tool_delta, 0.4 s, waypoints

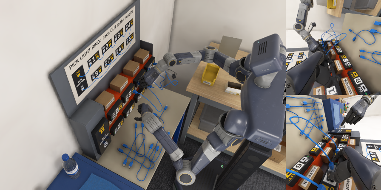R 4 1012 973, -63 71 32, -40 5 -91, 22, tips 16 21 124, 15 72 125, 6 43 73, -10 41 64, -22 40 59. L -14 1013 726, -63 71 33, -46 0 -89, 22, tips 15 -21 124, 15 -72 126, 7 -43 74, -10 -40 66, -21 -39 59. Base. Camera 1280, 1 76 65, 100 -1 0

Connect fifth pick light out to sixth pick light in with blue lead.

R509499459494492506499t500500500i500499500m500500501r500499502l500500500 L500500500t500500500i500500500m500500500r500500500l501500500
